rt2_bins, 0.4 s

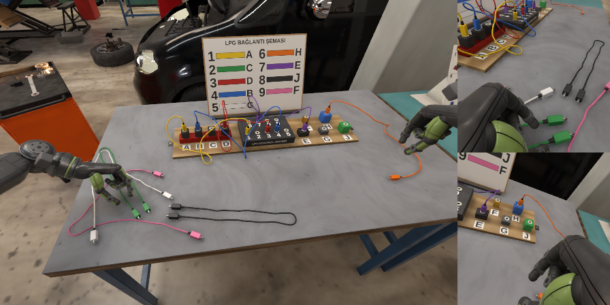R 494 -394 1037, 3 17 -98, 98 -17 0, 12, tips 15 28 124, 15 66 125, 6 44 74, -10 40 66, -21 39 60. L 410 329 866, -43 -48 -76, -75 66 1, 11, tips 15 -28 124, 15 -66 126, 6 -43 74, -10 -40 66, -21 -39 60. Base. Head 4 45. Camera 103 5 1376, 70 5 -71, 7 -100 0

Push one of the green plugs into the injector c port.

0 128 128 128 128 128 128 224 128 128 128 128 128 128 128 128 128 128 128 128 128 128 128 124 124 125 128 128 128 225 128 128 128 128 128 128 128 128 128 128 128 128 128 128 128 128 128 128 128 128
